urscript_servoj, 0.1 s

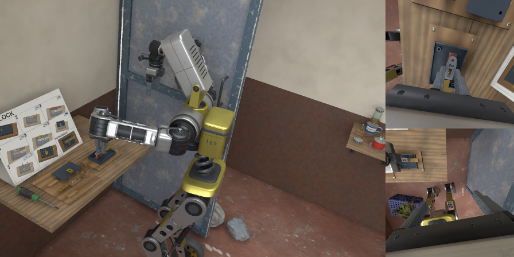R joints 133 52 -97 121 -53 99 -109, 304 -181 1152, 0 0 -100, 0 -100 0, 110. L joints 95 16 -114 86 -83 68 -35, 463 49 874, 0 0 -100, 98 -21 0, 21. Torso joints 413. Base. Camera -237 1425 2005, 16 -83 -53, -95 -27 14
servoj([2.3244, 0.9002, -1.6883, 2.1168, -0.9237, 1.7319, -1.8976]) # right
rq_move(0) # right
servoj([1.6638, 0.2875, -1.9812, 1.5029, -1.4487, 1.1943, -0.6068]) # left
rq_move(205) # left
set_torso([0.413])
set_base([0.000, 0.000, 0.0000])

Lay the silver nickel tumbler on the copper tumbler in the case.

servoj([1.6564, 0.2850, -1.9849, 1.4989, -1.4542, 1.1885, -0.6064]) # left
rq_move(254) # left
